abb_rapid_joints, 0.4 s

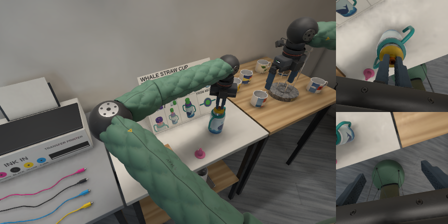R joints 111 53 -85 122 -68 101 -108, 600 -202 296, 0 0 -100, 0 -100 0, 110. L joints 104 30 -95 108 102 -88 44, 698 -3 161, 0 0 -100, -55 -83 0, 12. Torso joints 501. Base. Camera 148 457 744, 70 -25 -67, -37 -93 -3
T_ROB_R: MoveAbsJ [111.0,52.9,-85.4,121.7,-68.1,101.0,-108.5], vmax, fine, tool0;
T_ROB_R: g_MoveTo 110.0;
T_ROB_L: MoveAbsJ [103.7,29.7,-94.7,107.9,101.5,-88.1,44.1], vmax, fine, tool0;
T_ROB_L: g_MoveTo 11.9;
Set_torso [500.7];
Set_base [0.0,0.0,0.0];

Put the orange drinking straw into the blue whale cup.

T_ROB_L: MoveAbsJ [103.6,29.6,-94.8,107.8,101.5,-88.2,44.1], vmax, fine, tool0;
T_ROB_L: g_MoveTo 27.9;
Set_base [0.1,-0.1,0.0];
